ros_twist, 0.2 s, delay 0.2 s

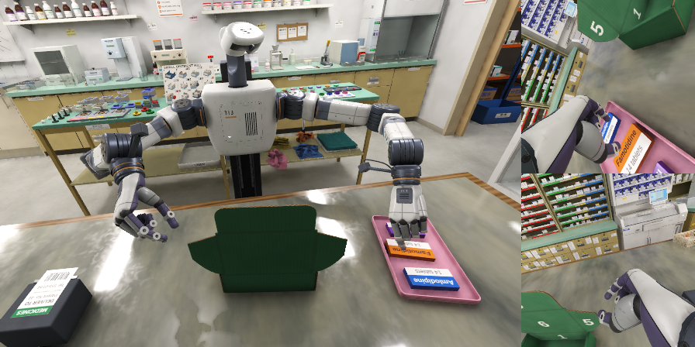R 673 -182 225, 29 69 -67, 92 -38 0, 11, tips 15 28 124, 15 65 125, 6 44 75, -10 40 66, -21 39 59. L 650 381 79, 20 27 -94, -79 62 0, 26, tips 15 -19 125, 15 -75 125, 6 -43 74, -10 -40 66, -22 -39 59. Base. Camera 1041 -15 569, -84 7 -53, 12 99 -5

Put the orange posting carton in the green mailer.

right_twist: {linear: {x: 0.000, y: 0.000, z: 0.000}, angular: {x: 0.00, y: 0.00, z: 0.00}}
right_gripper: {position: 0.011}
right_thumb: {thumb_x: 0.000, thumb_y: 0.000, thumb_z: 0.000}
right_index: {index_x: 0.000, index_y: 0.000, index_z: 0.000}
right_middle: {middle_x: 0.000, middle_y: 0.000, middle_z: 0.000}
right_ring: {ring_x: 0.000, ring_y: 0.000, ring_z: 0.000}
right_little: {little_x: 0.000, little_y: 0.000, little_z: 0.000}
left_twist: {linear: {x: -0.012, y: 0.045, z: -0.021}, angular: {x: 0.00, y: 0.00, z: 0.42}}
left_gripper: {position: 0.034}
left_thumb: {thumb_x: 0.000, thumb_y: 0.017, thumb_z: 0.000}
left_index: {index_x: 0.000, index_y: -0.017, index_z: 0.000}
left_middle: {middle_x: 0.000, middle_y: 0.000, middle_z: 0.000}
left_ring: {ring_x: 0.000, ring_y: 0.000, ring_z: 0.000}
left_little: {little_x: 0.000, little_y: 0.000, little_z: 0.000}
cmd_vel: {linear: {x: 0.000, y: 0.000}, angular: {z: 0.00}}
